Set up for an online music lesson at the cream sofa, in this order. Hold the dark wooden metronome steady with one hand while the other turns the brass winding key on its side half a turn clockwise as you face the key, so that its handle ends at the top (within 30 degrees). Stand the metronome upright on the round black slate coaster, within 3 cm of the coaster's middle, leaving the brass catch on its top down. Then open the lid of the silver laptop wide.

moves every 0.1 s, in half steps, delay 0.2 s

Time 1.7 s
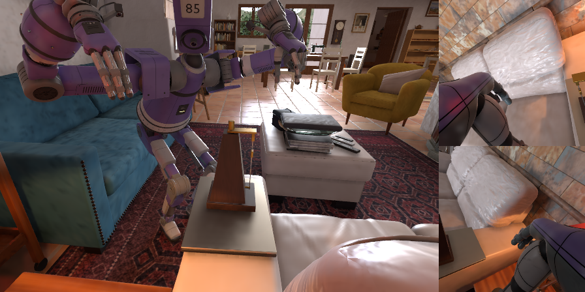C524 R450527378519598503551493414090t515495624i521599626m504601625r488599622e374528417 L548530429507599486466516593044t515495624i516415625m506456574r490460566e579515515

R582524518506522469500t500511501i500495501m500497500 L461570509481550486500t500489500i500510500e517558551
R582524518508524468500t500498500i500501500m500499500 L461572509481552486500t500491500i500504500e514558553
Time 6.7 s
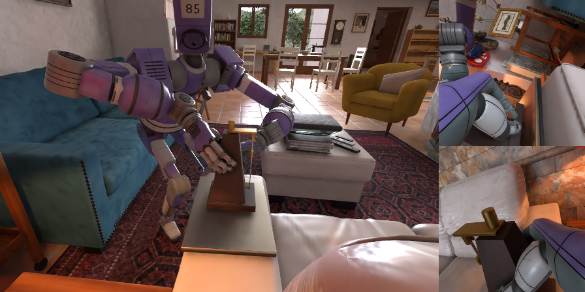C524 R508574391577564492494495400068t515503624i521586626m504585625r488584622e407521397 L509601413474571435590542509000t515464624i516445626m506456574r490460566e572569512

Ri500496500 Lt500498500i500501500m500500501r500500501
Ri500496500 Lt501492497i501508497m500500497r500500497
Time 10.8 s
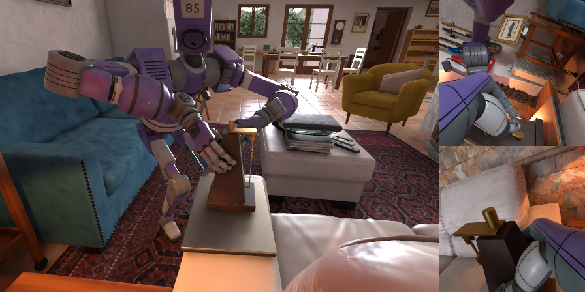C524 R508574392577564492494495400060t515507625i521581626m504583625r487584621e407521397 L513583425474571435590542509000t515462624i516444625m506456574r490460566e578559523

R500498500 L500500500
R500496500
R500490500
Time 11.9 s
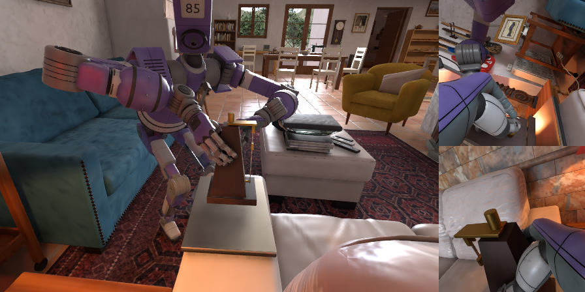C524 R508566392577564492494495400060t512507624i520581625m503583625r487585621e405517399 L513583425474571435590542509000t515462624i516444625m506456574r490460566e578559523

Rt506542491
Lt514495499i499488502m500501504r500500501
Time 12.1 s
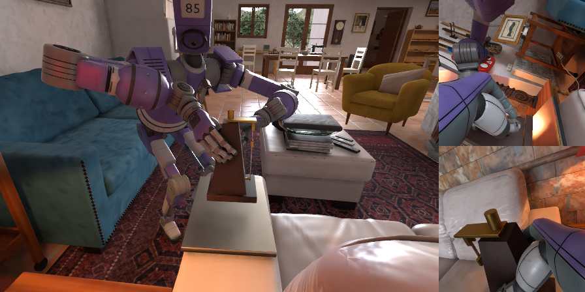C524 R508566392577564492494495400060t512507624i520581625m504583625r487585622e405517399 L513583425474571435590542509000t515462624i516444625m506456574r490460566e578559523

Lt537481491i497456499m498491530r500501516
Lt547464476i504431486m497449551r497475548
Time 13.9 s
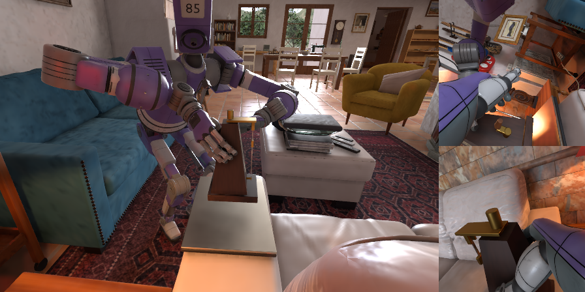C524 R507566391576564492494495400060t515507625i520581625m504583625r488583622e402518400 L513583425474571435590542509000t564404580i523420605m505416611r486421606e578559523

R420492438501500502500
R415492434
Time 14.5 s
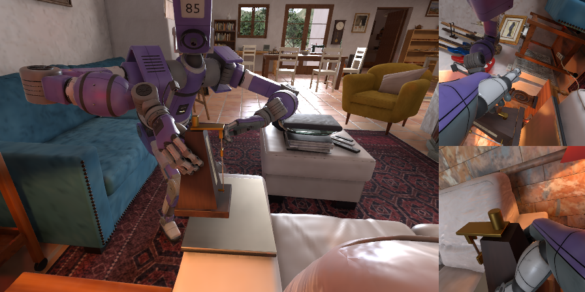C524 R486565373576565493494496400060t515507625i520581625m504582625r488583622e377532414 L513583425473572436590542509000t564404580i523420605m505416611r487422606e578559523

R414492432 L470510470517508474500
R415492434501500502500 L469510468518508473500
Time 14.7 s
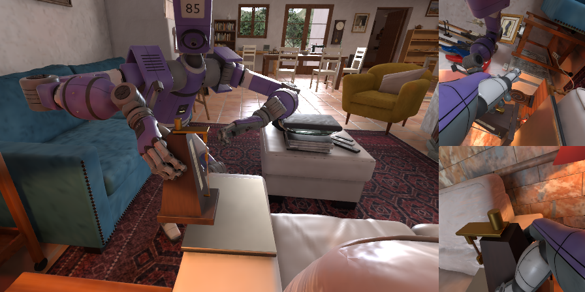C524 R477565367576565493494497400060t515507625i520581625m504582625r488583622e371538420 L511584423476575438592537509000t564404580i523420605m505416611r487422606e579555519

R417496437e487508521 L470510470518508473500
R424516440 L470510470518508473500e472452418
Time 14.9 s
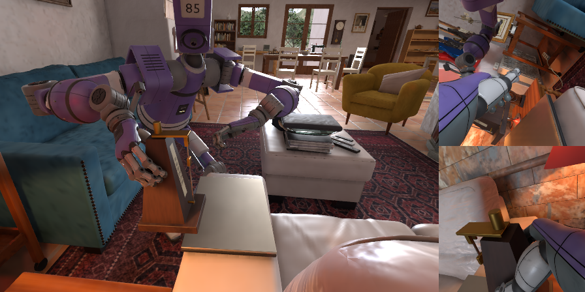C524 R466564358576565493494497400060t515507625i520581625m504582625r488583622e367544426 L507586419483582445596526508000t564404580i523420605m505416611r487422606e577548506

R429542444500502500500 L468512471518508473500e464450418
R441564455 L467510469518508473500e457458421
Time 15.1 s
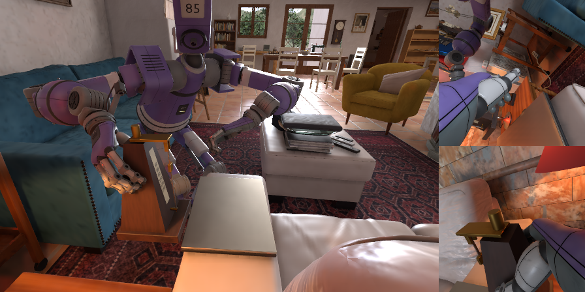C524 R459564353576565494494497400060t515507625i520581625m504582625r488583622e366544428 L505587417487586450598519507000t564404580i523420605m505416611r487422606e576546502

R451582466 L468512471518508473500e449468424
R457588468 L469510468517508474500e444470427
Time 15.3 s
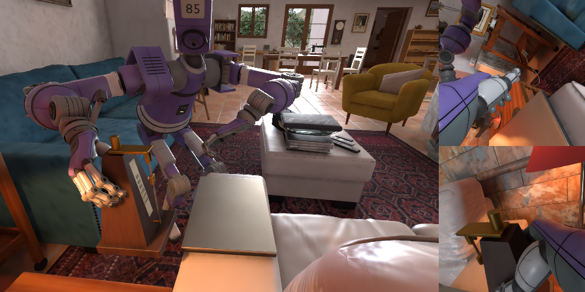C524 R450570345576565493493497400059t515507625i520581625m504582625r488583622e365545429 L501589413496591458600506504000t564404580i523420605m505416611r487422606e570539489

R457590468500500500500 L467512469517510474500e435472428
R457590468e516504477 L467514469518510473500
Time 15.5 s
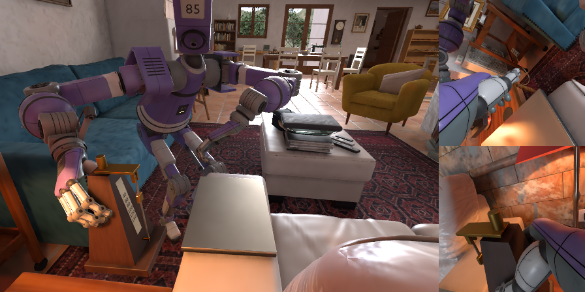C524 R445579341576565493493497400059t515507625i520581625m504582625r488583622e365544429 L498590410504593464600496501000t564404580i523420605m505416611r487422606e564536481

R458582470 L468512471517508474500
R464580476t503543488i501474494m500485496r499494499 L471516474515506476500
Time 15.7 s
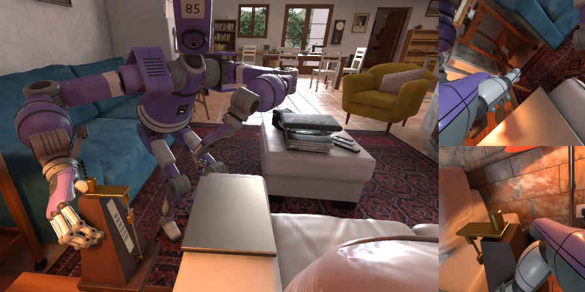C524 R442588339576565494494498400059t515507625i520581625m504582625r488583622e366544427 L496592408510594468599489498000t564404580i523420605m505416611r487422606e560534477

R473574482t502535487i500471492m500480495r500494499 L473520477513506479500e432508456
R483576489t500515493i500485496m500486498r500495499e519554497 L472528480513508479500e430526460
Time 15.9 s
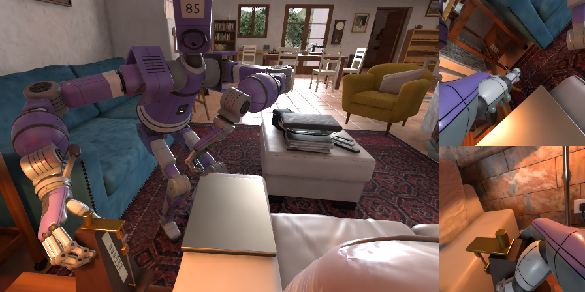C524 R438597336576565494494497400040t517521624i520575625m504577624r488579622e368545425 L493593405518595474598480493000t564404580i523420605m505416611r487422606e552533470

R492582503t499510496r501495500e519554499 L467542483516508477500e418542461
R499596513r500496500 L469550482516506477500e417544466
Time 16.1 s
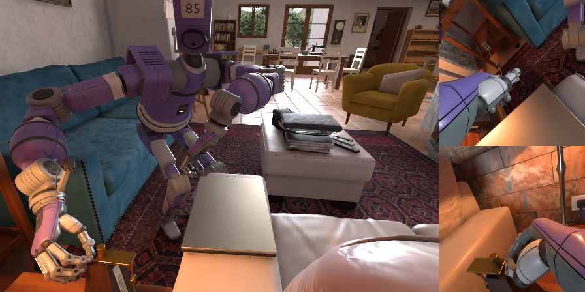C524 R435602333577564492493496400000t519547616i521556620m504567622r487576621e370551425 L490595403525594479596472490000t564404580i523420605m505416611r487422606e545533465

R500506493502500499500t498511496i498492498m500492498r500496500 L503502493499500503500e507498503
R499506496r500496500 Le546482518
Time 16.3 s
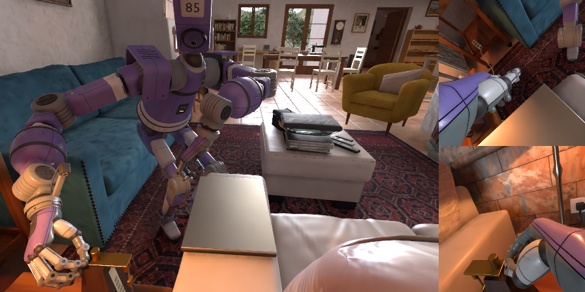C524 R434603330578562489492492401000t521546616i522554620m504564623r488572621e372556425 L487600402534593484592464484000t564404580i523420605m505416611r487422606e532539459

Rr500496500
R502506503501500502500t499514494i499483494m501493499r500496500 L497498502500500500500
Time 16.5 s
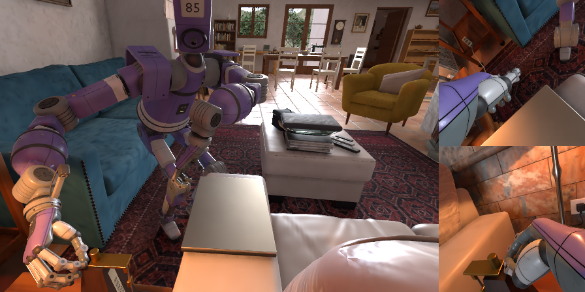C524 R433602330578561489492493401000t521546617i522554621m504562623r488570621e371556425 L486601401534593484592464484000t564404580i523420605m505416611r487422606e533539460

Rt499512495
R502508503t499509497i500485495m500496500r500498500
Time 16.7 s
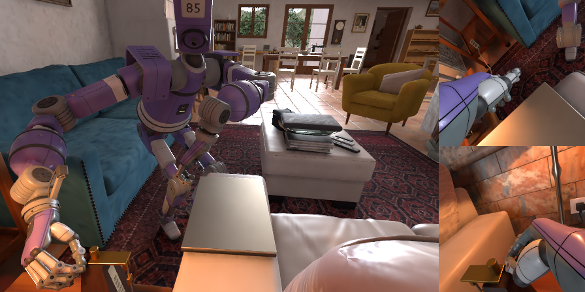C524 R433603329578561489492493401000t520549616i520557623m504557621r488567621e371555425 L488599401531594483593467485000t564404580i523420605m505416611r487422606e537537461

R497502502t498498502i501493498m499506502r500505501
R488492501t496471510i502519505m499525506r500520503
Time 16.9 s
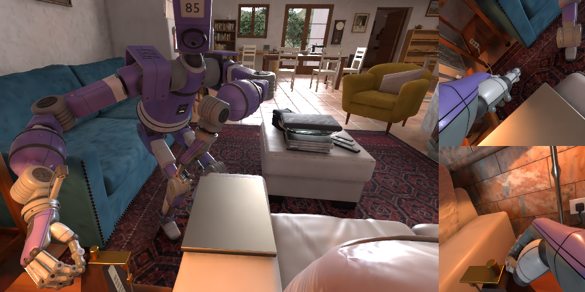C524 R433603329578561489491493401000t520550617i519557623m505554621r488566621e371555425 L488599401531593483593466485000t564404580i523420605m505416611r487422606e537537461

R482476498501498502500t495450508i502538503m500540505r500529502 L493512497504500495500e480510492
R477464498499496503500t496449505i501538501m500539501 L486526493508502487500e456524484
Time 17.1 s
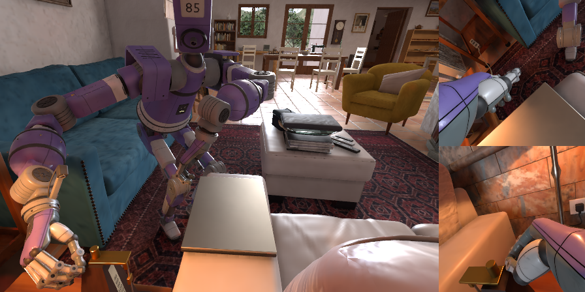C524 R433602329578562489491493401000t519548618i520557624m504557623r488568621e371555425 L488598401531593483593466485000t564404580i523420605m505416611r487422606e537537461

R480456499498494504500t497459496i501527497r500517498 L479532490511504483500e439530481
R487450499494492506500t499483497m500511498r500510498 L480532492509504484500e438530483
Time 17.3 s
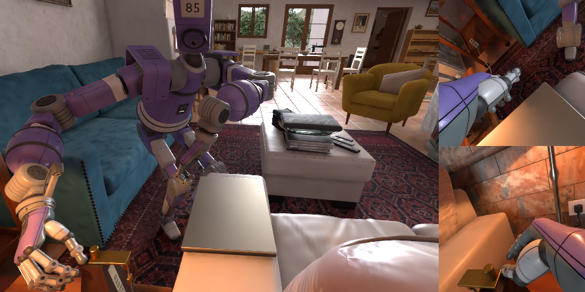C524 R430599328578562489492493401052t516516627i521583629m504584628r488588624e370553426 L487600401533593485592464485000t564404580i523420605m505416611r487422606e533539460

R507452503493488507500t500495499 L495530496507504488500e458524492
R527464508491488508500 L513530498
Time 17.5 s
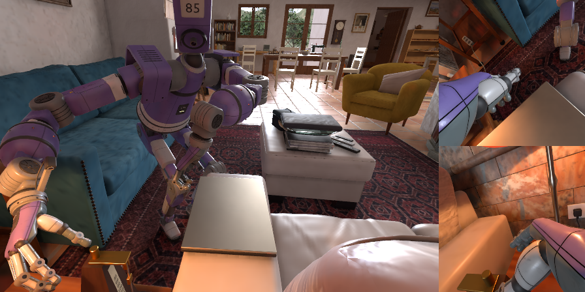C524 R429596328577563490494492401085t515497625i521596627m504598626r488595623e369552426 L486603400538592487590461482000t564404580i523420605m505416611r487422606e529541458

R543480510491488508500 L522524497
R551492512493490507500 L521514498
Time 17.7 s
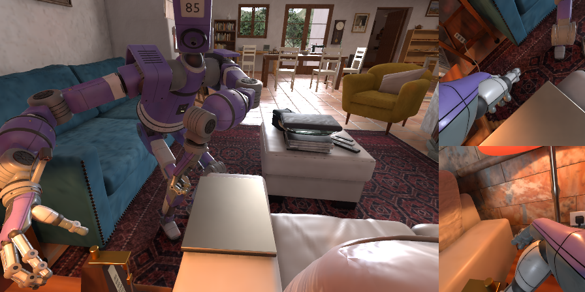C524 R429590329575565492499489401095t515491624i521601626m504601625r488601621e369549426 L485607399542590489588457480000t564404580i523420605m505416611r487422606e524545457

R553498510493490507500 L516506499
R555502511494490506500 L512500499
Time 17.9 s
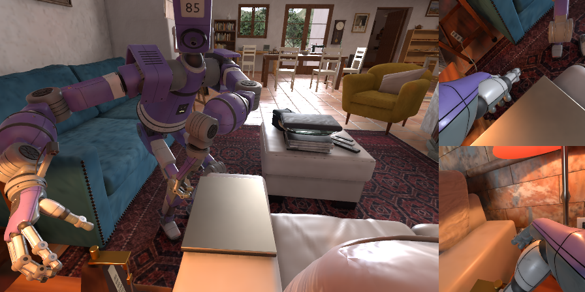C524 R433588330574567492502486401094t515492624i521601626m504601625r488601621e369548425 L487609399542590489588457480000t564404580i523420605m505416611r487422606e525545458

R554500509493490504500 L506498498
R555498511492492506500 L506496498
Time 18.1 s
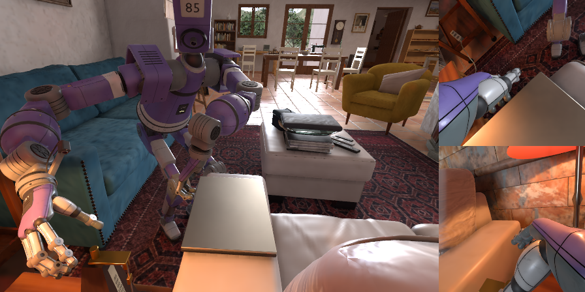C524 R440588331572569493507483402094t515492624i521601626m504601625r488601621e370545422 L489609399542590489588457480000t564404580i523419605m505416611r487422606e526546458

R555500511493492507500 L504496499
R555504511494490506500 L504494499
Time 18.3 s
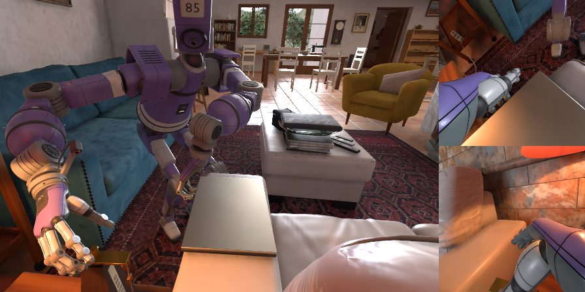C524 R446588332571570494511481402094t515492624i521601626m504601625r488601621e372542420 L489609399542590489588457480000t564404580i523418605m505416611r487422606e526546458

R552506509493492504500e531454467 L503492501i500503499e504494499
R552516509494494506500 L503490501i500504499
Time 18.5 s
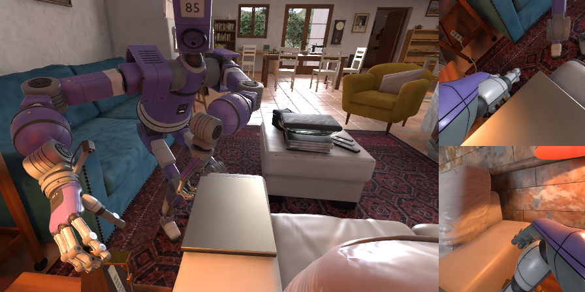C524 R452588333569572495515479403094t515492624i521601626m504601625r488602621e374538417 L490609399542590489588457480000t564404580i523417605m505416611r487422606e527546458

R558522512494494506500 L504488499
R557532513496494505500 L503492501
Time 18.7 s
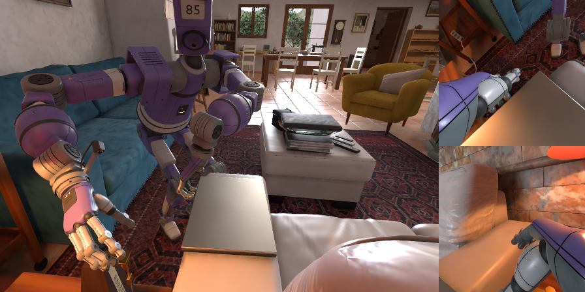C524 R456588334569572495518476404094t515492624i521601626m504601625r488602621e377533413 L490608399542590489588457480000t564404580i523418605m505416611r487422606e527545458

R550526510496494505500 L503484501i499504499
R551520512496494505500 L503480501
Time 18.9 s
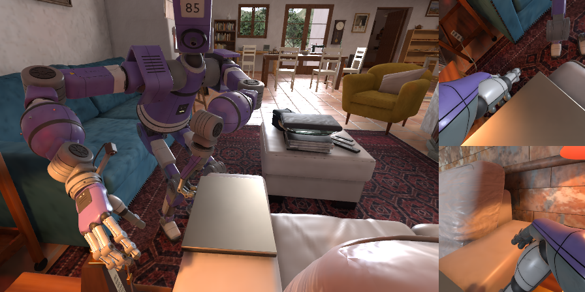C524 R461591335567574495520476405094t515492624i521601626m504601625r488602621e379533412 L490607399542590489588457480000t564404580i523418605m505416611r487422606e527545458

R545518510495494503500 L504480499
R540520509497494502500 L503478498i500505499
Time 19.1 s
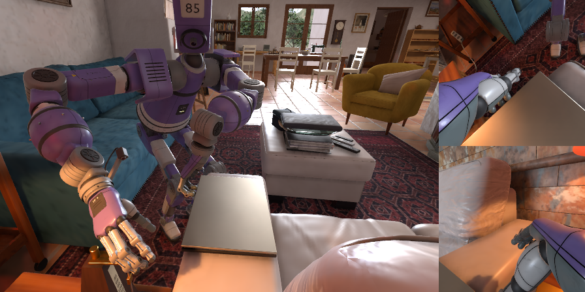C524 R468594337566575496523474406094t515492624i521601626m504601625r488602621e384533408 L490605399542590489588456480000t564404580i523418605m505416611r487422606e528543458

R533516507497496502500e527496482 L503478498
R528512506497498502500 L504478499
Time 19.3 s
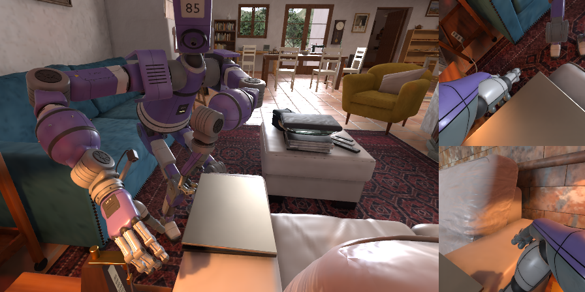C524 R472596337565576496525473407094t515492624i521601626m504601625r488602621e385534407 L490604399542590489588456480000t564404580i523418605m505416611r487422606e528543458

R517506503 L504484499i500505499
hold
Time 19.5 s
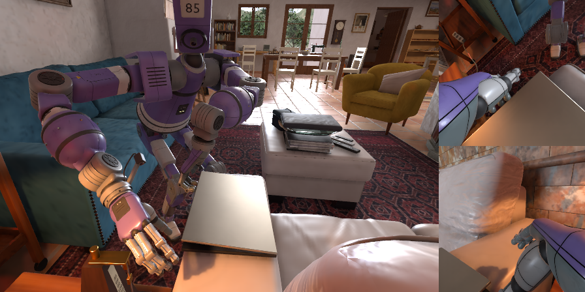C524 R476598338564576496527472408094t515492624i521601626m504601625r488602621e389533404 L491601399542590489588457480000t564404580i523419605m505416611r487422606e528541458

Li500505498
hold
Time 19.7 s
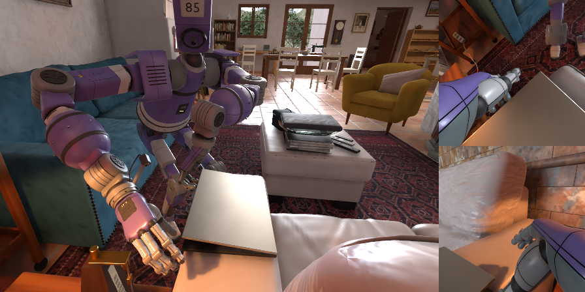C524 R477598339564577495527472408094t515492624i521601626m504601625r488602621e390533404 L491600399542590489588456480000t564404580i523419605m505416611r487422606e528541458

Li499505498
L497506499
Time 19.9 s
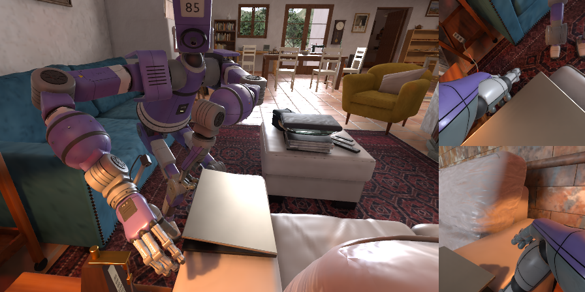C524 R477598339564577495527472408094t515492624i521601626m504601625r488602621e390533404 L491600399542590489588456480000t564404580i523420605m505416611r487422606e528541458

L493514500
L494520499
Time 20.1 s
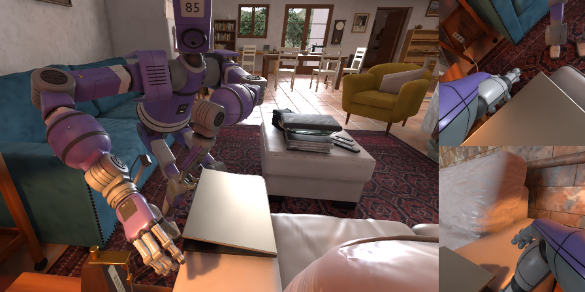C524 R477598339564577495527472408094t515492624i521601626m504601625r488602621e390533404 L491600399542590489588456480000t564404580i523421604m505416611r487422606e528541458

L504524499i500501500
L514520500i500499501
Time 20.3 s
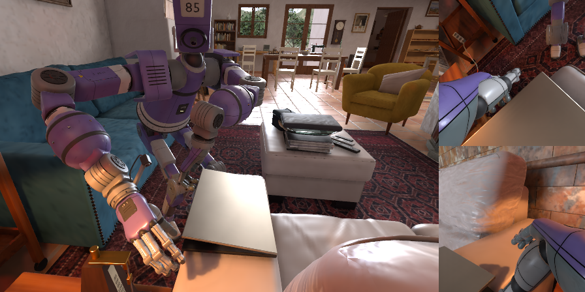C524 R477598339564577495527472408094t515492624i521601626m504601625r488602621e390533404 L490602399542590489588457480000t564404580i522423603m505416611r487422606e527542458

L526514499
R510502501 L528504498i501499501
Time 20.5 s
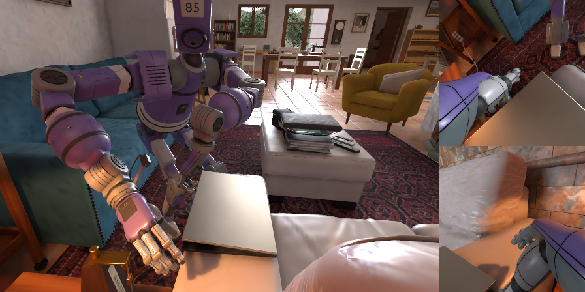C524 R477598339564577495527472408094t515492624i521601626m504601625r488602621e390533404 L490604399542590489588457480000t564404580i522422603m505416611r487422606e527543458

R523504499 L527494497
R535510498 L518480498i500500501
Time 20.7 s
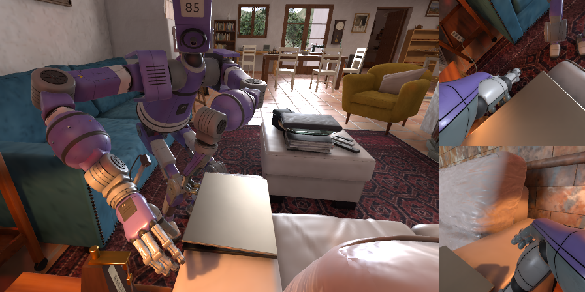C524 R477598339564577495527472408094t515492624i521601626m504601625r488602621e390533404 L493605399542590489588457480000t564404580i523421604m505416611r487422606e528544459

R541518497 L516466499
R541522497 L512452499
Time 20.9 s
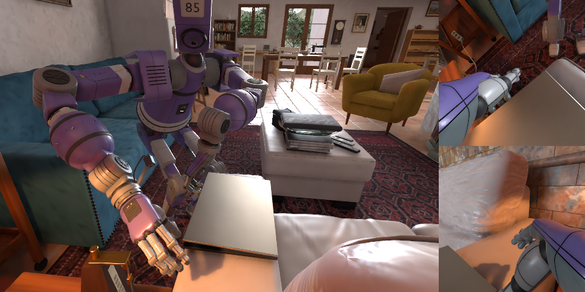C524 R481599338564577495527472408094t515492624i521601626m504601625r488602621e393532402 L496604399542590489588456480000t564404580i524419605m505416611r487421606e530543459

R537518497500500500500 L512442499e513464501
R523516499 L519434499498498501500i500503499
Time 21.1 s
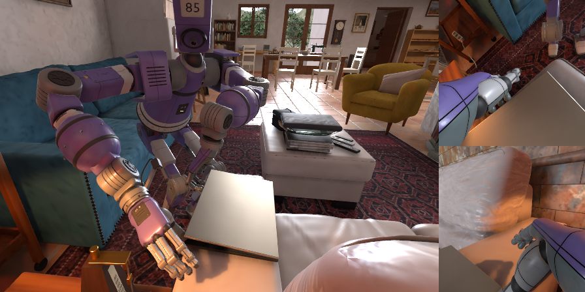C524 R486602338564577496527472408095t515491624i521601626m504601625r488602621e398533400 L497599399542590489588457480000t564404580i523419606m505416611r487420606e532541459

R510516501t498502501 L529428500497498502500r500502499
R504516502t496503501 L538426499492500503500
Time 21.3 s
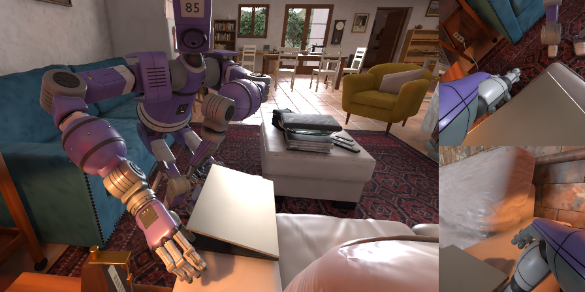C524 R488602338564577496527472408095t518491624i521601626m504601625r488602621e399533399 L498594399542590489588456480000t564404580i523419606m505416611r487420606e532539459

Rt495504501 L548426499489500502500
Rt493504501 L555430499489500502500i500502499r501503499e546458525
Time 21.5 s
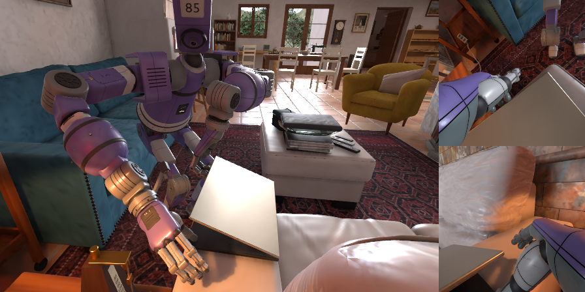C524 R488602338564577497527473408096t519490624i521601626m504601625r488602621e400534399 L501586399541590487588457481000t564404580i523419605m505416611r486420606e535535460

Rt492504501 L564432498488500503500e548454528
Rt491505501 L568442498488500503500e546462532
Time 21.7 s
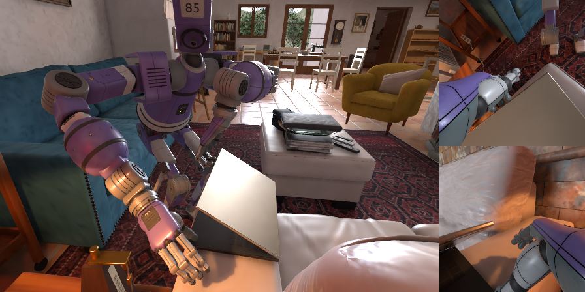C524 R489603338564577497528473408096t520490624i521601626m504601625r488602621e401534398 L507577398540590482589457483000t564404580i523419605m505416611r487422605e542529464

Rt489506501 L575450498488500503500e543476529
Rt488506501 L582458496489500502500
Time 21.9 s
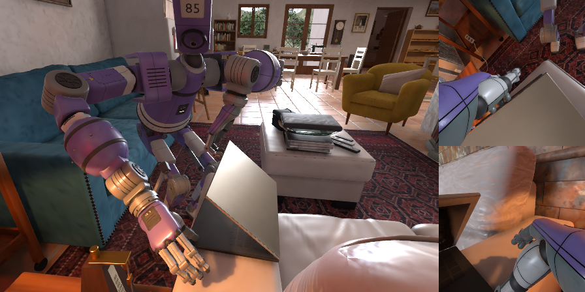C524 R489603338564577497527474408096t520490624i521601626m504601625r488602621e401534398 L514570398539589478589457485000t564404580i523419604m505416611r487423605e547525467

Rt487507500 L587466497489500502500i501503500r499499500
L589474496488500501500i501503501r499498501
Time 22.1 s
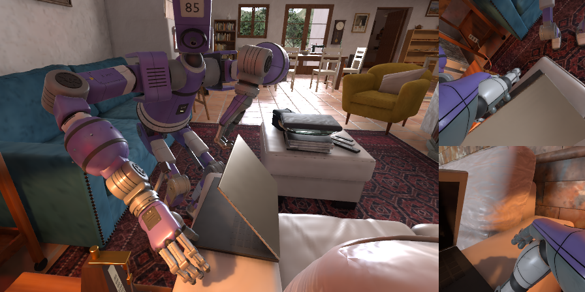C524 R489603338564577497527474407096t520490624i521601626m504601625r488602621e401534398 L521565398538589474590458487000t564404580i523419604m505416611r487423605e551523470

Rt486508500 L592484497488500501500
Rt486509501 L592494497488500501500r500497503
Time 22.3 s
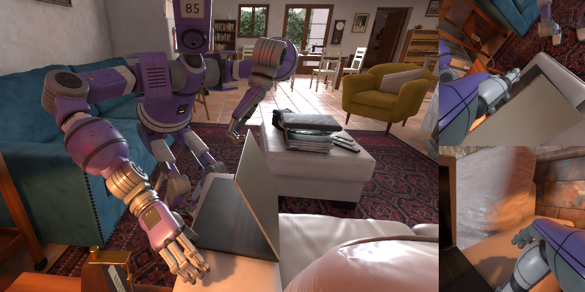C524 R489603338564577497527474407096t519490624i521601626m504601625r488602621e401534398 L530561398537588470590459489000t564404580i524420604m505416611r486424604e555522473

Rt485509501 L589504496491500501500r501497503
Rt484510501 L587512497493500500500e523506520
